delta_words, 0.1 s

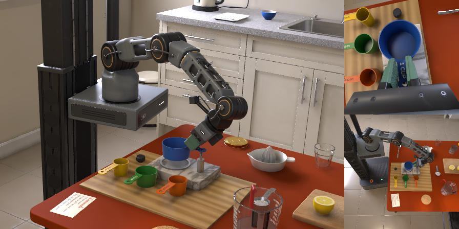R 91 692 1630, -55 76 35, 53 -1 85, 19. Base. Camera 818, 1 35 94, 100 -4 0

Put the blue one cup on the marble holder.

R left 2 down 5 near 2 cw 1 close 19 B500500500
